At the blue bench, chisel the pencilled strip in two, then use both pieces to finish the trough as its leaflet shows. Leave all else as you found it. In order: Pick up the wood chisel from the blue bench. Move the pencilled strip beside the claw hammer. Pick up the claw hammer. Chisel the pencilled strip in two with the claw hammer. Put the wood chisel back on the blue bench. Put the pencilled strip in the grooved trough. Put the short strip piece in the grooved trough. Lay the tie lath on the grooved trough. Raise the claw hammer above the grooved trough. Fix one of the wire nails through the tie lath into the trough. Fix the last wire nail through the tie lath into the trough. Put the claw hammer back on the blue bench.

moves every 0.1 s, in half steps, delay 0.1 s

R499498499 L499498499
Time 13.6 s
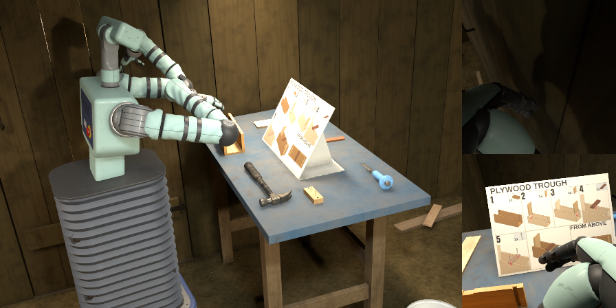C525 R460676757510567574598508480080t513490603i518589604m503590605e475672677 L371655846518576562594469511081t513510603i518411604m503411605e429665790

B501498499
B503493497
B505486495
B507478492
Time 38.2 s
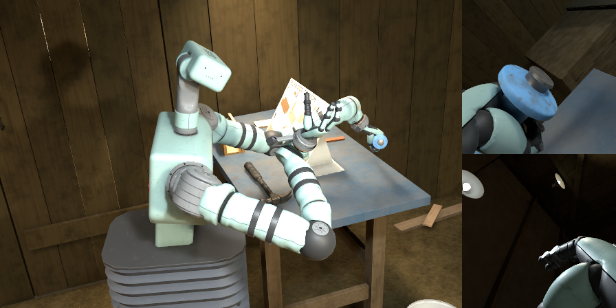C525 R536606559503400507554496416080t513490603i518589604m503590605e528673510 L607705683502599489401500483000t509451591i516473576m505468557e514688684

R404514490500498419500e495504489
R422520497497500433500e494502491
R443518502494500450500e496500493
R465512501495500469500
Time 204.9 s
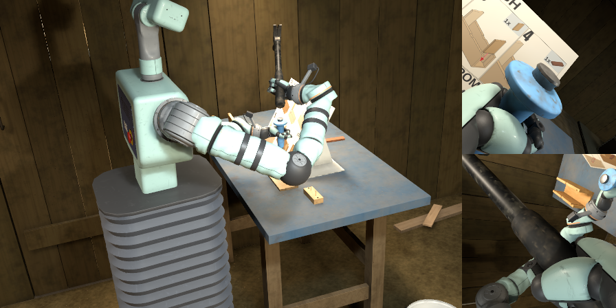C525 R510633656409465522490569572000t532559577i518530563m498528559e522656565 L533690700568507427429483432000t510449592i517473576m504468557e415688731

R494550497483500494500
R494314506564500491500e506488503
R494228506592498491500e515482527
R496240501596498493500e518484553
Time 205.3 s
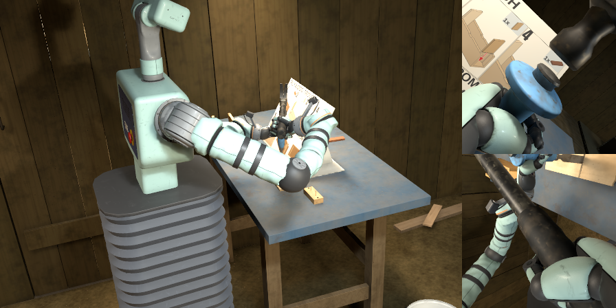C525 R510648656409469528489582556000t533559576i519530563m499528561e522656563 L533690700568508427429483432000t510449592i517473576m504468557e415687731

R496308499575498497500e513490557
R500398500541500499500e505496537
R503578500480502503500e488520476
R500746497421502504500e476532435
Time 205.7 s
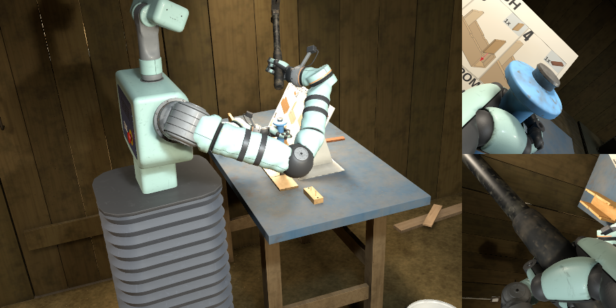C525 R510607655407464510492546588000t532559577i518530562m498529559e525652572 L533690700568507427429483432000t510449592i517473576m504468557e415688731

R500820492392502504500e480528450
R499780490404500501500e492514491
R496550496485500496500
R494314506564500491500
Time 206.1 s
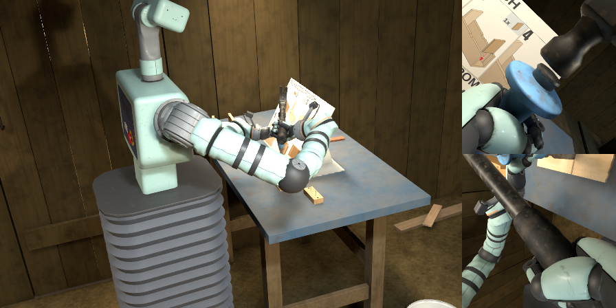C525 R511666655410472533487591540000t532559577i518529562m498529559e521658563 L533690700568508427429483432000t510449592i517473576m504468557e415688731

R493228507591498490500e515480527
R494240503595498492500e516484554
R496310499575500497500e513490557
R500398500542500501500e508496537
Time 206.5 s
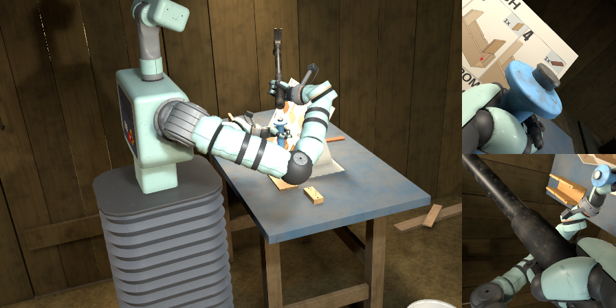C525 R510619656408465516491559580000t532559577i518530562m498528559e524653568 L533690700568507427429483432000t510449592i517473576m504468557e415687731

R504578499480502503500e489520477
R501744496421502504500e475532437
R499818493391502505500e478526452
R497782491402500500500e492514491
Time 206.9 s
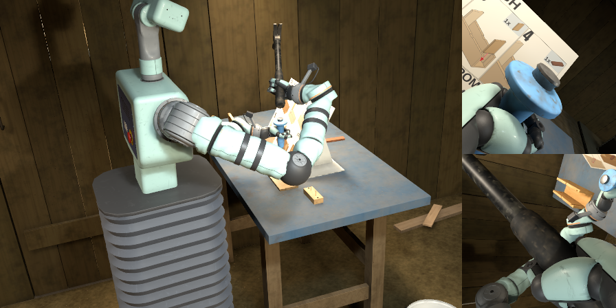C525 R510633656409465521490569572000t532559577i518530562m498529559e522656565 L533690700568507427429483432000t510449592i517473576m504468557e415687731

R496550496483498494500e501500499
R494314506565500492500e507486502
R494228506592500491500e515480524
R496240501595500492500e518482553
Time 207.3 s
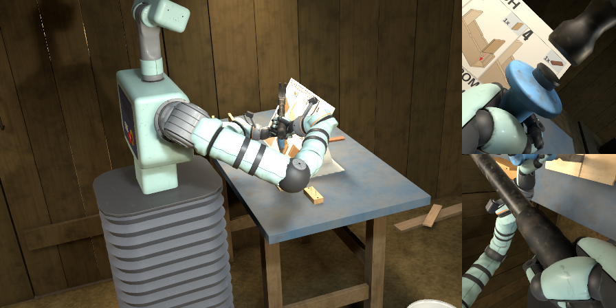C525 R510648656409468528489582556000t533559576i518530563m498528561e522656563 L533690700568508427429483432000t510449592i517473576m504468557e415688731

R496310499575498497500e513488557
R499396499542500501500e507494538
R501576499480502503500e489520477
R500746497421502504500e477534436
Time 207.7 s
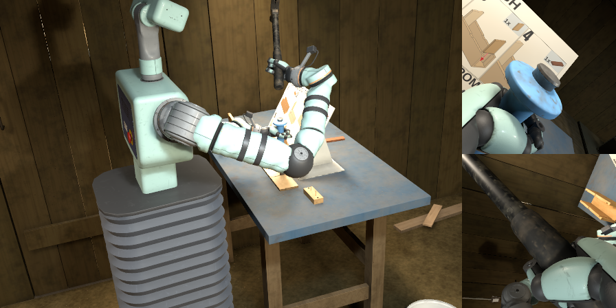C525 R509607655408463510492546588000t532559577i518530562m498529559e525652572 L533690700568507427429483432000t510449592i517473576m504468557e415687731

R502818493392502504500e478526452
R499782490402500500500e490514493
R496550496483498494500e500498500
R493314504565500492500e508488503
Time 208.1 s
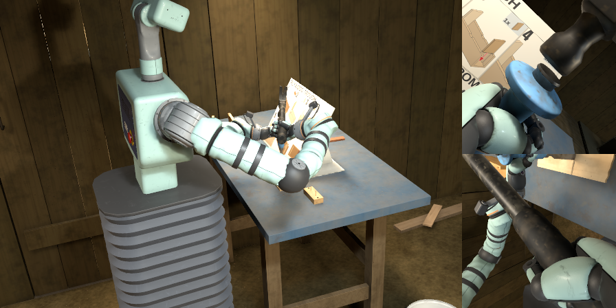C525 R510666655410473534488591540000t532559577i518529562m498529559e521658563 L533690700568507427429483432000t510449592i517473576m504468557e415687731

R494228506592500491500e517480526
R496240501595500492500e518482553
R496308499575498497500e515486558
R499398499542498501500e507496538
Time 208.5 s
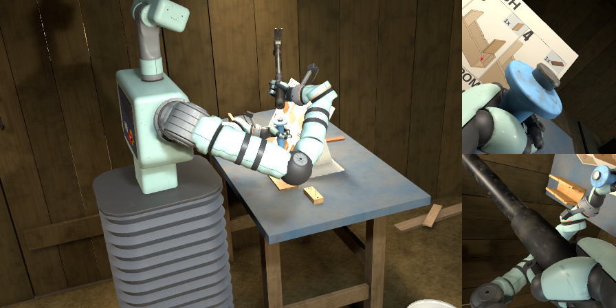C525 R510619656408465517492559580000t532559577i518530563m498529559e524653568 L533690700568507427429483432000t510449592i517473576m504468557e415688731

R501578499480502503500e489520477
R501744499421502504500e477532436
R502818493392502504500e478526452
R499782490402500500500e490514493
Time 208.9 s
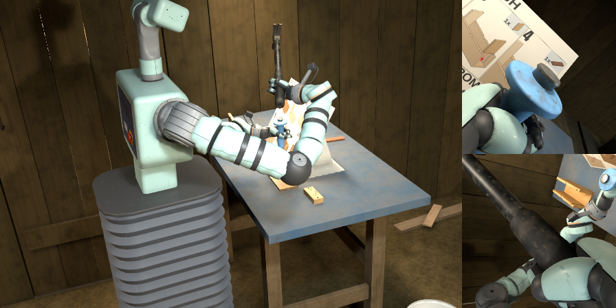C525 R510633656409465521490569571000t532559577i518530563m498529559e522656565 L533690700568507427429483432000t510449592i517473576m504468557e415688731

R496548496485498496500e500498500
R493330504560500492500e507488499
R493334501557500492500e508488503
R494430497e501498504
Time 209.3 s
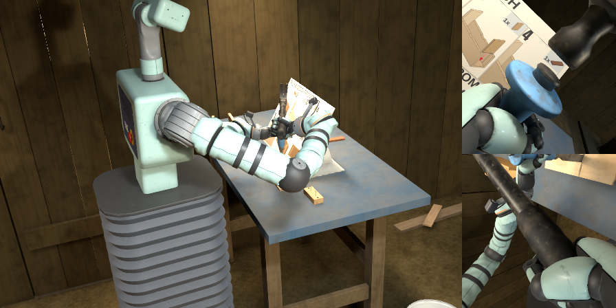C525 R510650656409469528489583555000t533559576i518530563m499528561e521656563 L533690700568508427429483432000t510449592i517473576m504468557e415687731

Re499504504
hold
R500484500511500497500
R496422501528502492500
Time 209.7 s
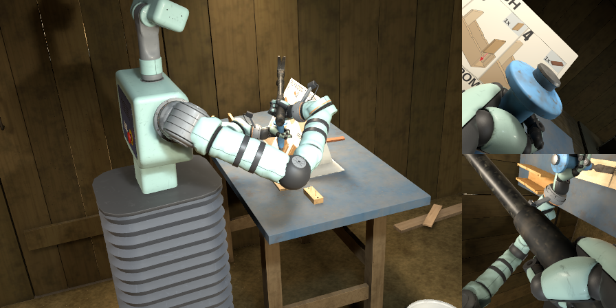C525 R510641655409468525490578562000t533559576i518530562m498529559e522655563 L533690700568507427429483432000t510449592i517473576m504468557e415688731

R491356503548504487500
R491330503560504484500
R492362500550504485500
R496540499490504493500
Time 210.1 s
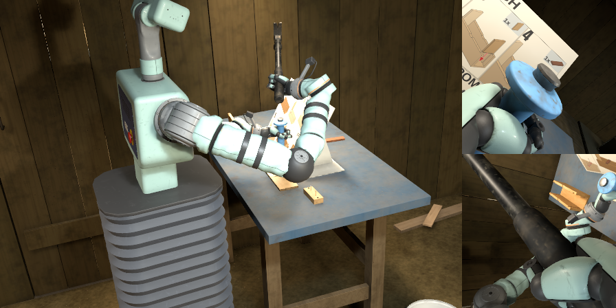C525 R509616655407469519496559580000t533559576i518530562m498528559e525651567 L533690700568507427429483432000t510449592i517473576m504468557e415688731

R499732499425502500500
R501818496394502505500
R500784492402500503500
R496550496482500495500
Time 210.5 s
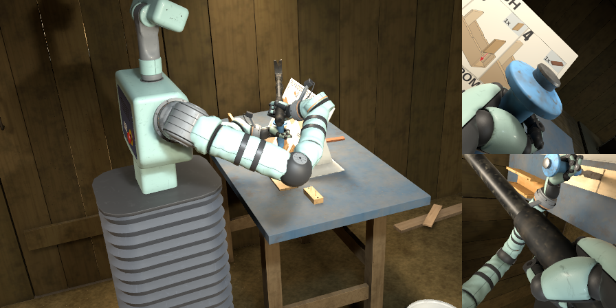C525 R509653656407479531496587549000t533559577i518530562m498529559e523654562 L533690700568507427429483432000t510449592i517473576m504468557e415688731

R494314503564500491500e506486492
R494230503592498491500e511482511
R496240499593500493500e514484540
R496308499574500495500e511492548
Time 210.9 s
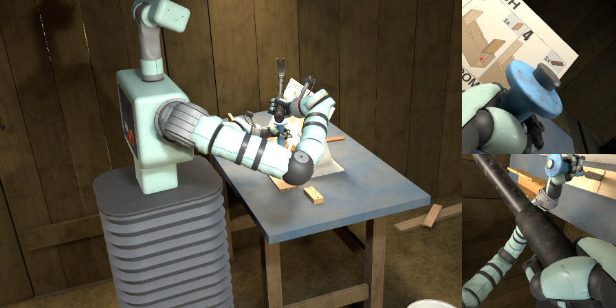C525 R509634656407476526498576565000t533559577i518530562m498529560e524651563 L533690700568508427429483432000t510449592i517473576m504468557e415688731

R499398499542500501500e505498534
R501578499480500503500e490518481
R501744499421502504500e481528449
R500816494394502505500e483526469
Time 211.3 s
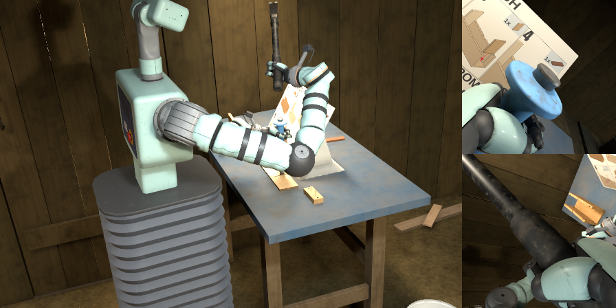C525 R509618656406472520500560580000t532558577i517529562m498529559e525650566 L533690700568507427429483432000t510449592i517473576m504468557e415687731

R497780491404500501500e494516508
R496550496483498494500e501498504
R494314503564500491500e507484493
R494230503592500491500e514478512
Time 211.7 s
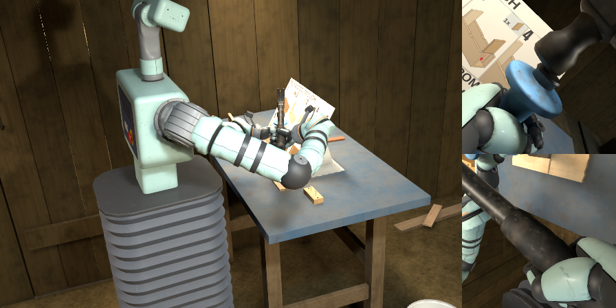C525 R509663655407482533496592539000t532559577i517529562m498530559e522654562 L533690700568508427429483432000t510449592i517473576m504468557e415687731

R496240501593500493500e514484540
R496308499572500497500e511492548
R499398499542500501500e505498534
R501578499480500503500e490520481
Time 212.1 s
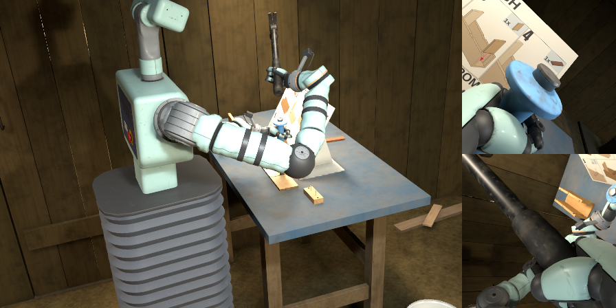C525 R508612656406472519500556583000t532558577i518530562m498529559e526649568 L533690700568507427429483432000t510449592i517473576m504468557e415687731

R501744499421502504500e480528450
R500816494394502505500e483524469
R497780491404500501500e496514507
R496550496483498494500e501500504
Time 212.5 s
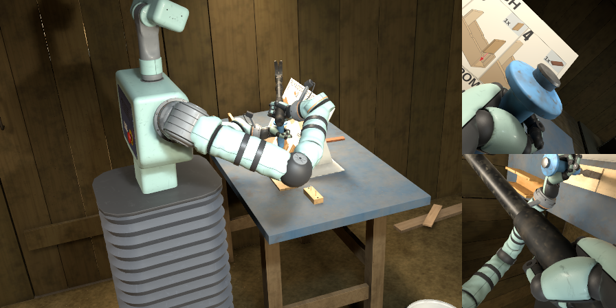C525 R509653656408478531496587549000t533558577i518530562m498528560e523653562 L533690700568507427429483432000t510449592i517473576m504468557e415687731

R496314504564500491500e506486494
R496228504592500491500e513478510
R496242499593500493500e515484538
R496310496574498495500e512492547
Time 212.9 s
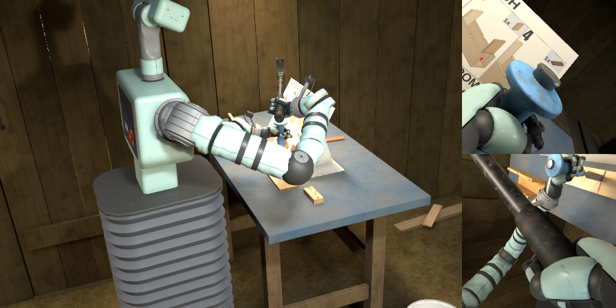C525 R509634656407476526499576565000t533558577i518530562m498529560e524651563 L533690700568508427429483432000t510449592i517473576m504468557e415688731

R499396499542500501500e505498534
R501576501480502503500e489518483
R501744499421502504500e480528450
R500818494394502505500e483526469
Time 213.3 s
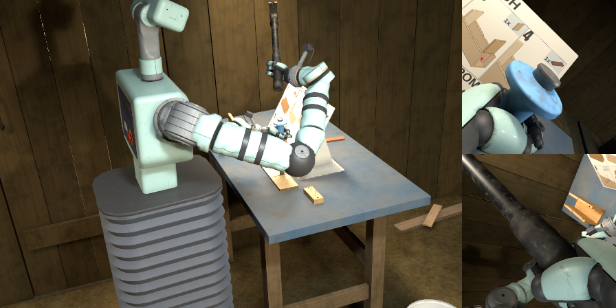C525 R509617656406473520500560580000t532558577i518529562m498529559e525650566 L533690700568507427429483432000t510449592i517473576m504468557e415687731

R497782491404500501500e496516507
R496550496483498494500e503498503
R496314504564500491500e506484492
R494228503591500493500e511478511
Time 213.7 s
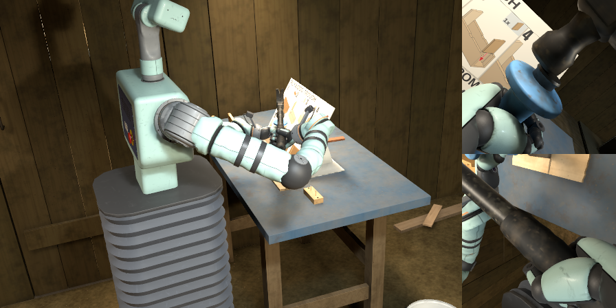C525 R509664655407482533496592539000t532558577i517529562m498530559e522654562 L533690700568508427429483432000t510449592i517473576m504468557e415688731

R494238500593500493500e514484540
R496308499575500497500t497506496e512492547
R499398499542500501500e507500533
R501578499480500503500e489518483
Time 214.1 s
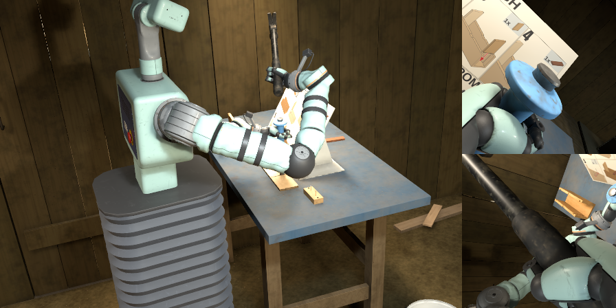C525 R508612656406472519500556583000t532558577i518530562m498529559e526649568 L533690700568507427429483432000t510449592i517473576m504468557e415688731

R501744499421502504500e480528450
R500816494392502504500e483524469
R497782491402500500500e496516507
R496548496485498496500e501498504
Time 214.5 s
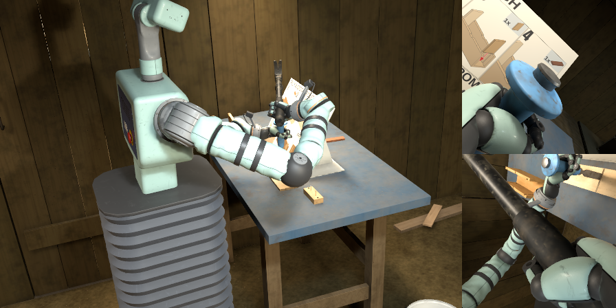C525 R509653656407479531496587548000t533558577i518530562m498528559e523654562 L533690700568508427429483432000t510449592i517473576m504468557e415688731

R497314503564500491500e506484492
R496228504592500491500e513478510
R494240500593500493500e515484538
R496308496574500498500t497506496e511492545
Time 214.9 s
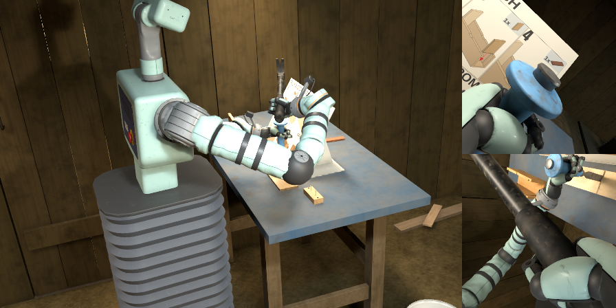C525 R509634656407476526499576565000t533558577i518530562m498529560e524651563 L533690700568507427429483432000t510449592i517473576m504468557e415688731

R499398499542500501500e504500533
R503576500480500503500e489518483
R501744499421502504500e480528450
R499816493392502504500e483526469
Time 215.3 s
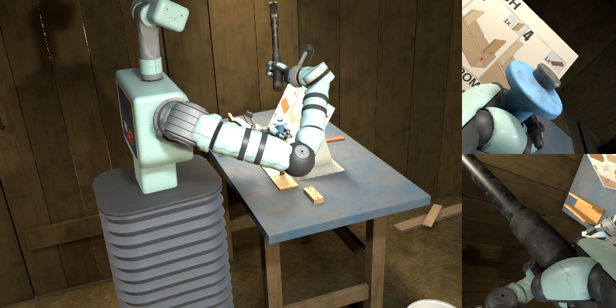C525 R509617656406472520499560580000t532558578i518529562m498529559e525650566 L533690700568507427429483432000t510449592i517473576m504468557e415687731

R497780491404500501500e496516507
R496548496485498496500e503498503
R494332503558500491500e506486492
R494334500555500491500e506484497
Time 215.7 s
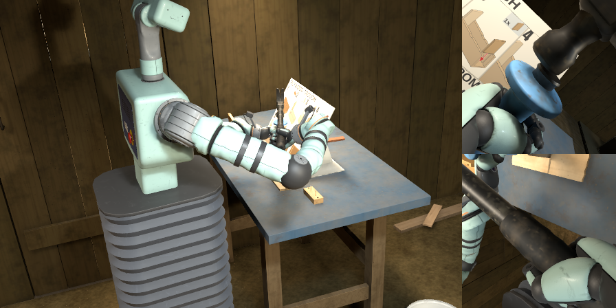C525 R509664655407481533495592539000t532558578i517529562m498530559e522654562 L533690700568508427429483432000t510449592i517473576m504468557e415688731

R496430496528500495500e501496501
Re499504504
R500496500
R501480501510500499500t497506496
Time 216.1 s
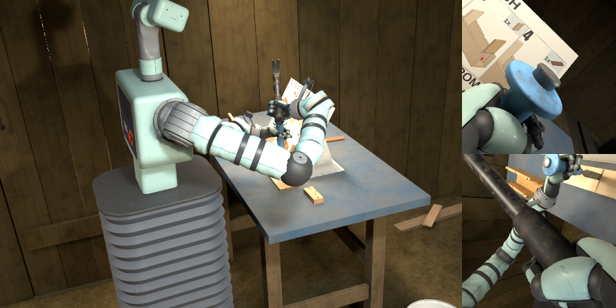C525 R508643655407477528498582558000t533558578i518530562m498529559e523652561 L533690700568507427429483432000t510449592i517473576m504468557e415688731

R499420501534498501500
R496352501559498504500
R496322501572498505500
R497354500561498508500
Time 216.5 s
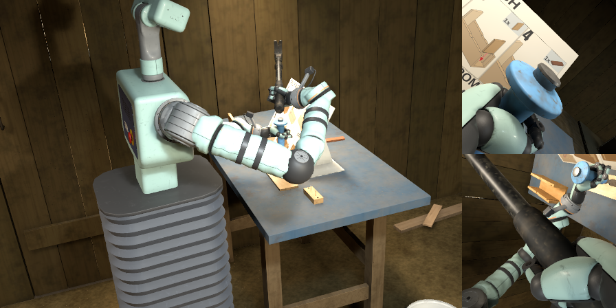C525 R509626656407470523496569572000t533558578i518530562m498528559e524651564 L533690700568508427429483432000t510449592i517473576m504468557e415688731

R499536499496500507500
R500730497426502505500
R502818493394502505500
R499784490402500503500
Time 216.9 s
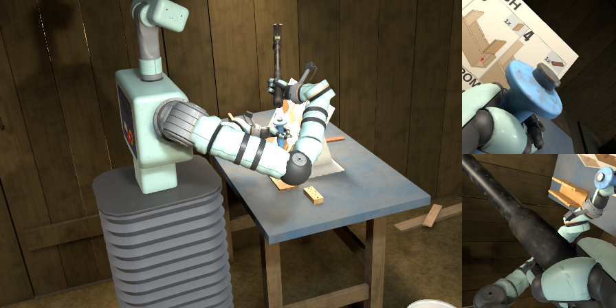C525 R509633656409467524492572569000t532558578i518530562m498529559e522655563 L533690700568507427429483432000t510449592i517473576m504468557e415688731

R496552496483498494500
R494316503564500491500
R493230504592500491500e512482521
R496242501595500492500e516486551
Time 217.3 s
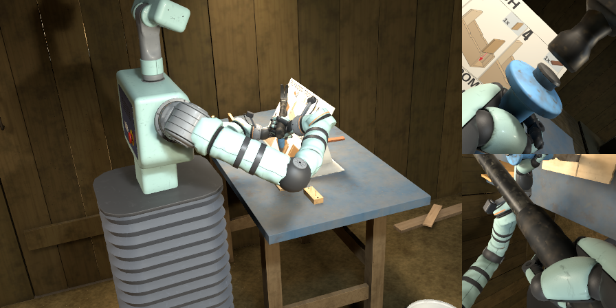C525 R509648656410470530490584554000t534558578i519530563m499528561e522655561 L534690700568508427429483432000t510449592i517473576m504468557e415688731

R496308499574500495500e513490557
R499398499541500499500e507498538
R501578499480500503500e490518479
R503746497421502504500e477528439
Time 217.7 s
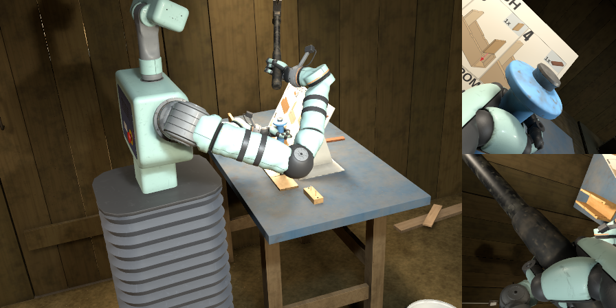C525 R509607655408464514493549587000t533558578i518530562m498529559e525651570 L533690700568507427429483432000t510449592i517473576m504468557e415687731

R502816493392502504500e479524456
R497780491402500500500e493512496
R493550496482498495500e501498499
R494314503564500491500e507486499
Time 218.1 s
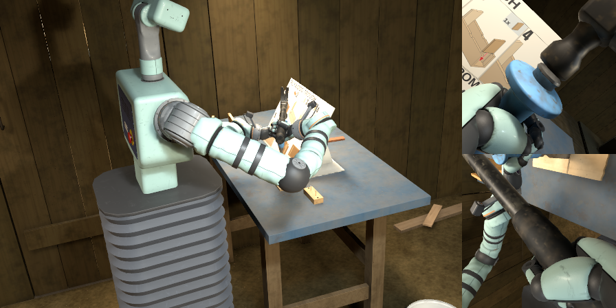C525 R510666655410475536489592537000t532558578i518529562m498529559e521657562 L533690700568508427429483432000t510449592i517473576m504468557e415687731

R494228506593500490500e514482523
R496240501595498492500e518484550
R496308499575498497500e515490555
R499398499542500501500e505498537
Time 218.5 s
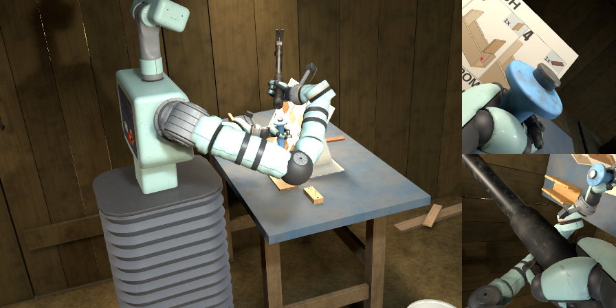C525 R509620656408466519493562578000t533558578i518529562m498529559e524652566 L533690700568507427429483432000t510449592i517473576m504468557e415688731

R501576499480502503500e488520479
R501744499421502504500e477528439
R499818493392500504500e482524456
R499780490402500500500e493512496
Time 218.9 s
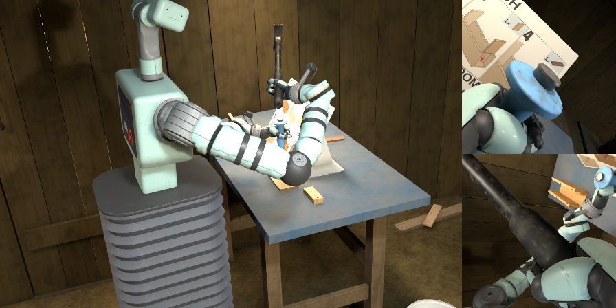C525 R509633656409466524492572569000t532558578i518530562m498529559e522655563 L533690700568507427429483432000t510449592i517473576m504468557e415688731

R496550496483500494500e500498500
R494314503565500492500e507486499
R494230506592498491500e514482523
R496242501595500492500e518484550
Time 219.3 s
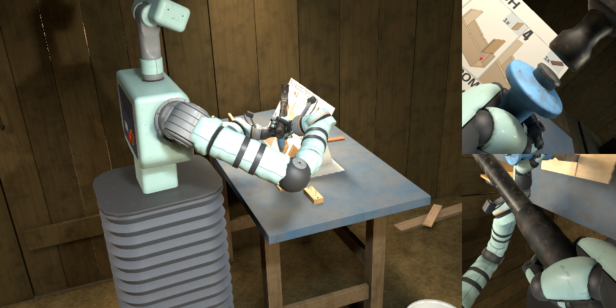C525 R509648656410470531490584554000t534558578i518530563m499528561e522655561 L533690700568508427429483432000t510449592i517473576m504468557e415688731

R496308499574500495500e513490554
R499398499542500501500e507498538
R501576499480500503500e488518479
R501744499421502504500e477528439
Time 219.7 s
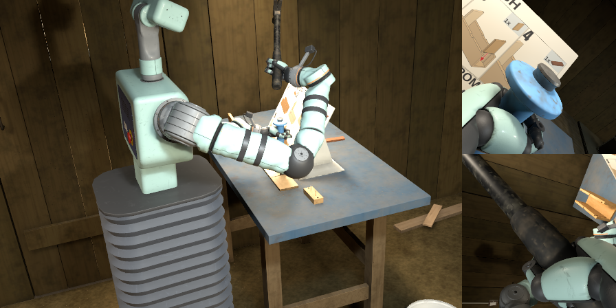C525 R509607655408463513493549587000t533558578i518529562m498529560e525651570 L533690700568507427429483432000t510449592i517473576m504468557e415688731

R499818493392502504500e481524454
R499782490402500500500e493514496
R497550494483498494500e500498500
R494314503564500491500e507486499
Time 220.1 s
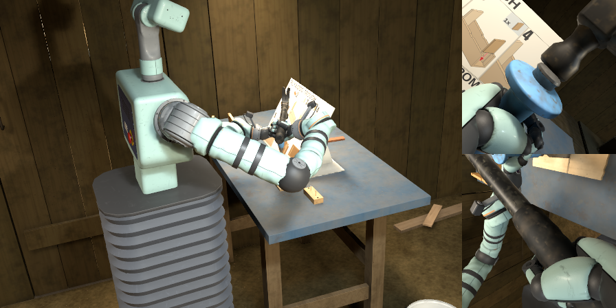C525 R510666655410475536489592537000t532558578i518529562m498530559e521657562 L533690700568508427429483432000t510449592i517473576m504468557e415687731

R494228506593500490500e515482521
R494242503595500492500i499498490e518484550
R496310499575498497500e513490557
R499398499542498501500e507498538
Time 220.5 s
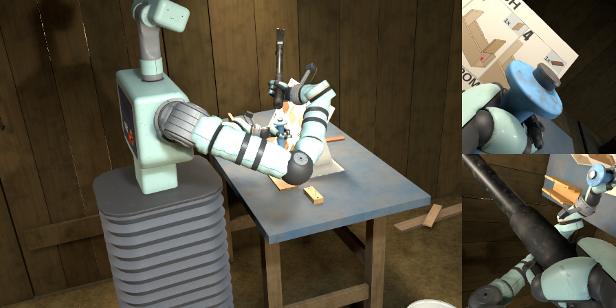C525 R509620656408465520493562578000t533558578i518529562m498529560e524652566 L533690700568507427429483432000t510449592i517473576m504468557e415688731

R501576499480502503500e488520479
R501744499419502503500e477530439
R500818492392500504500e481522454
R499782490404500501500e493512493
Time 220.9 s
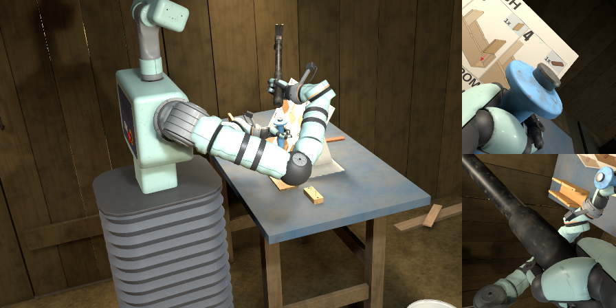C525 R509633656409466524492572569000t532558578i518529562m498529560e522655563 L533690700568507427429483432000t510449592i517473576m504468557e415688731

R496548496483500494500e500498500
R494314506564500491500e506488500
R494228506593500490500e514480523
R496240501595500492500e516484548
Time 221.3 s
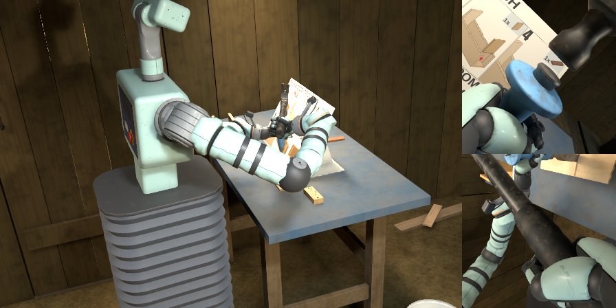C525 R510648656410470531490584553000t534558578i518530563m499528561e522655562 L533690700568508427429483432000t510449592i517473576m504468557e415687731

R496310499574498495500e513490554
R499400499542500501500e508498537
R501576499480502503500e489520477
R501744496421502504500e477530439
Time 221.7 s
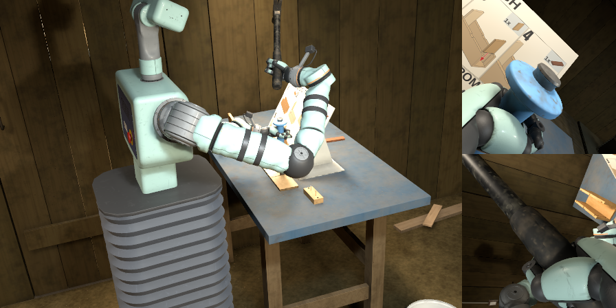C525 R509607655408463514493549587000t532558578i518529562m498529560e525651570 L533690700568507427429483432000t510449592i517473576m504468557e415688731

R500816492394500505500e479524456
R497780491404500501500e493512496
R494550497483500494500e500498500
R494332503558500491500e506488497
